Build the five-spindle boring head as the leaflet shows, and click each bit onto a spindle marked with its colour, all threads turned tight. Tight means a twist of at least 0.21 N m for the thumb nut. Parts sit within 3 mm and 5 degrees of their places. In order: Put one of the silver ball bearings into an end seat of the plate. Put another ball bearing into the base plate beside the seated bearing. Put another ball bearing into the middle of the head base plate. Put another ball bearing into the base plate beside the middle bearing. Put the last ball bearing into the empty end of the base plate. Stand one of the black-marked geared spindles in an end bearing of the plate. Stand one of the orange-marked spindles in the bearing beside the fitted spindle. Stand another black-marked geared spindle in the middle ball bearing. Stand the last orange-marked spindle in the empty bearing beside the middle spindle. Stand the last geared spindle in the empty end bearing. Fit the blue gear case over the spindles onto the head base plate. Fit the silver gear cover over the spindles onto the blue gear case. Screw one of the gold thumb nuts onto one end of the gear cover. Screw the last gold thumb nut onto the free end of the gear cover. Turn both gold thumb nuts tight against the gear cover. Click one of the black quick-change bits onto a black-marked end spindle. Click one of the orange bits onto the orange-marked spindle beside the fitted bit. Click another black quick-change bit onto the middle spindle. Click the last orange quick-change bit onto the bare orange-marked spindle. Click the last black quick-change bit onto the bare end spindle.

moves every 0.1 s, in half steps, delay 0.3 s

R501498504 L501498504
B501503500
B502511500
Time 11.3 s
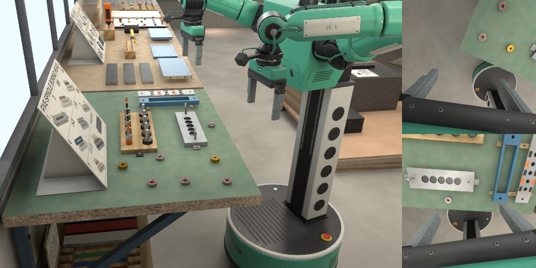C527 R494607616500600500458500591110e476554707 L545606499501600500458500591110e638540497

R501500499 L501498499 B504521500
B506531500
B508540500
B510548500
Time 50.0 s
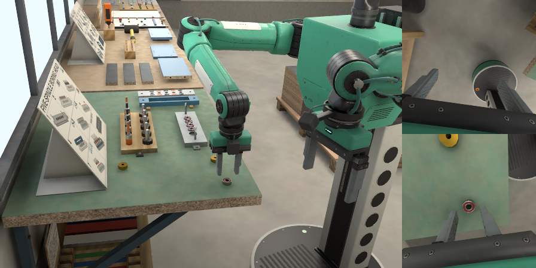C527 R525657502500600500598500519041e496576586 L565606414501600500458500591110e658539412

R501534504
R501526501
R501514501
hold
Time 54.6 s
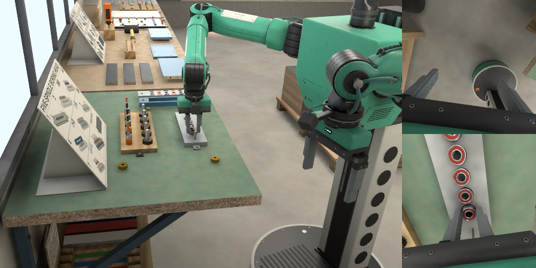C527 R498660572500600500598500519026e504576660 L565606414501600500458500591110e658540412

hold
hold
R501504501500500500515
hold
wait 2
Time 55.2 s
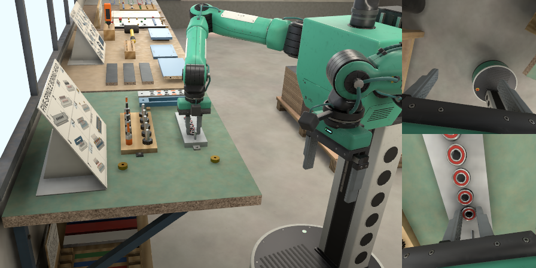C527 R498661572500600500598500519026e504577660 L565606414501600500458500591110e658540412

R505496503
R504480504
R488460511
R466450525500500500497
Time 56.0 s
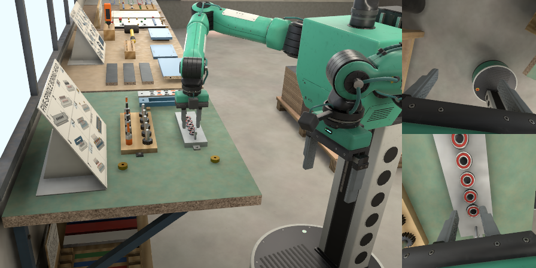C527 R494654574500600500598500519038e506575663 L565606414501600500458500591110e658540412

R422476557
R423476558
R423480558500500500497
R422484557e503494503
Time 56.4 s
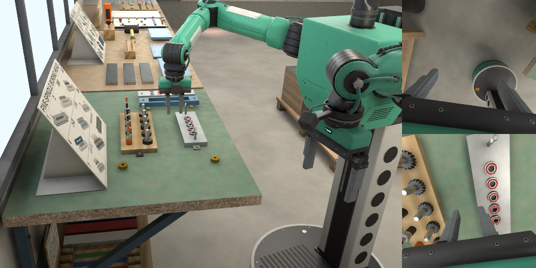C527 R478646586500600500598500519033e511573671 L565606414501600500458500591110e658540412

R425490554
R434500549
R453514537
R475522520
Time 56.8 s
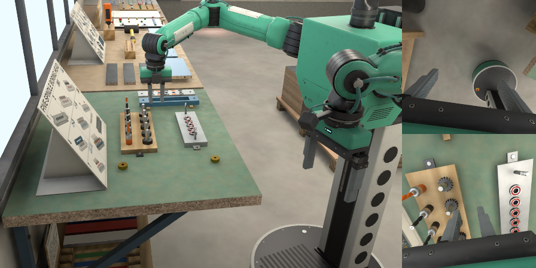C527 R458642600501600500598499519030e513573674 L565606414501600500458500591110e658540412

R491520508
hold
hold
hold
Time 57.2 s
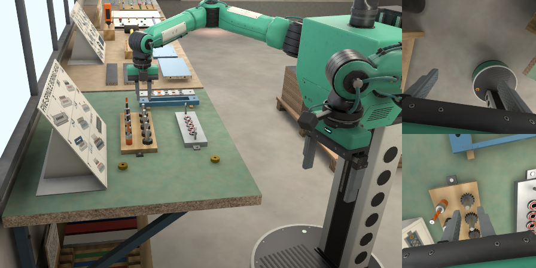C527 R449645607501600500598499519030e512574673 L565606414501600500458500591110e658540412

hold
hold
R501510499
R501522499
R503532500
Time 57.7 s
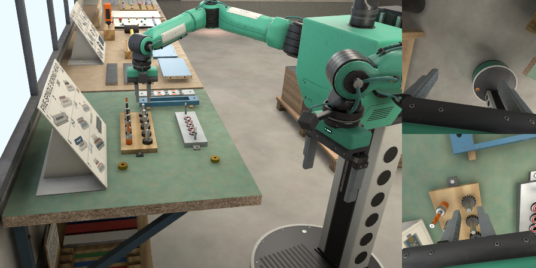C527 R449646607500600500598500519030e512575673 L565606414501600500458500591110e658540412

R503536500
R503532500
R501520501
R501508501
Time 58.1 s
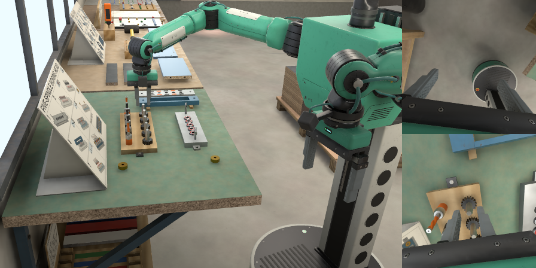C527 R449651607500600500598500519030e512576673 L565606414501600500458500591110e658540412

hold
hold
R503498500500500500470
hold
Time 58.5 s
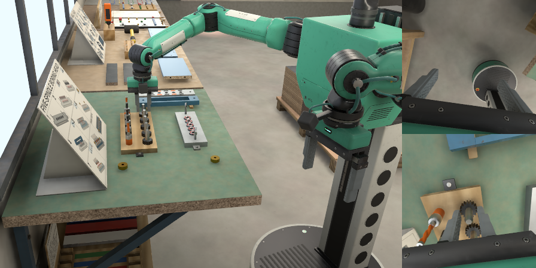C527 R449656607500600500598500519030e511578672 L565606414501600500458500591110e658540412

hold
hold
hold
hold
R501490501
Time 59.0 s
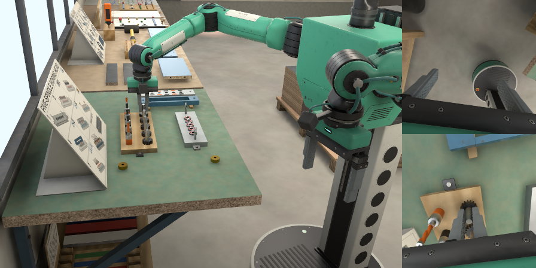C527 R449656607500600500598500519013e511578672 L565606414501600500458500591110e658540412

R501476501
R510464499
R530458497e511482512
R554456497
R577462496
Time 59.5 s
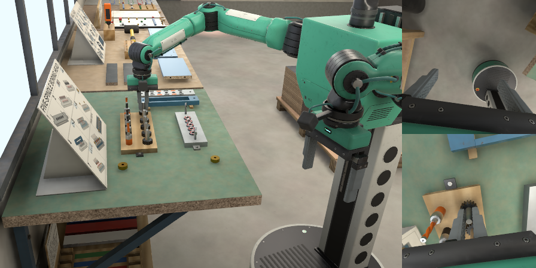C527 R449653607500600500598500519013e511577673 L565606414501600500458500591110e658540412

R591472494
R595478493
R598482493
R598486493
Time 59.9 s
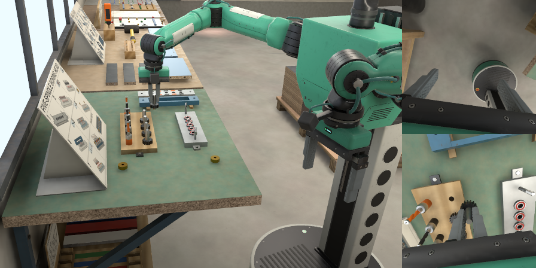C527 R462645606500600500598500519013e516575678 L565606414501600500458500591110e658540412

R590494495e523498523
R574504496e515500514
R550514496
R523524498
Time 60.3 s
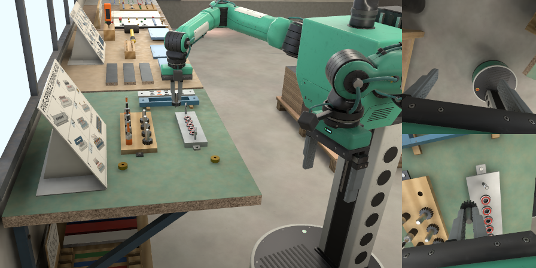C527 R483642604500600500598500519013e523576686 L565606414501600500458500591110e658540412

R506522500
hold
hold
hold
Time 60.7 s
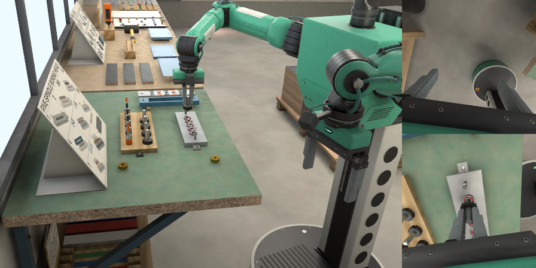C527 R492646603501600500598499519013e526577688 L565606414501600500458500591110e658540412

R503498500
hold
hold
R503498500
hold
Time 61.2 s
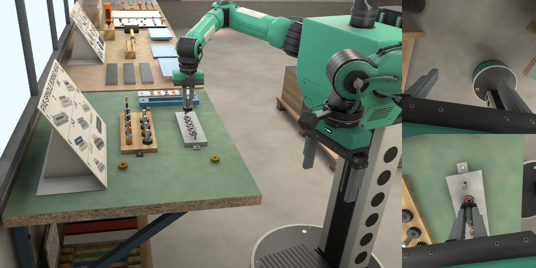C527 R492646603500600500598500519013e526577688 L565606414501600500458500591110e658540412

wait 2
R501512501
R501526501
R501526501
R503520500
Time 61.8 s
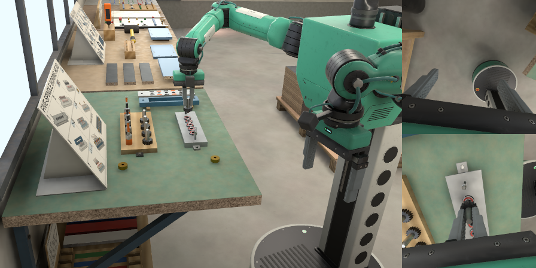C527 R492647603500600500598500519013e526577688 L565606414501600500458500591110e658540412

R503518500
R501516501
R501508501
R501504501
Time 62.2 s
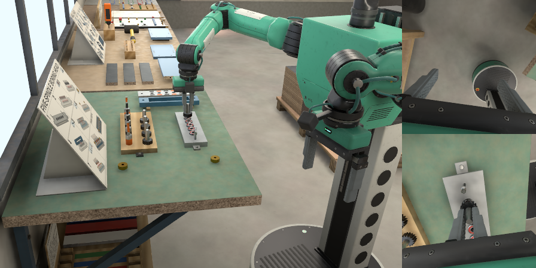C527 R492653603501600500598499519013e525579688 L565606414501600500458500591110e658540412

hold
hold
R501504501500500500514
hold
hold
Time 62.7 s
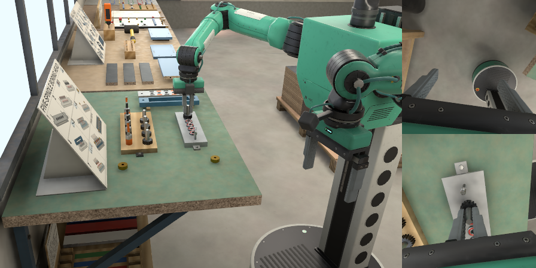C527 R492654603500600500598500519013e525579688 L565606414501600500458500591110e658540412

hold
R503490500
R503474500
R497454500
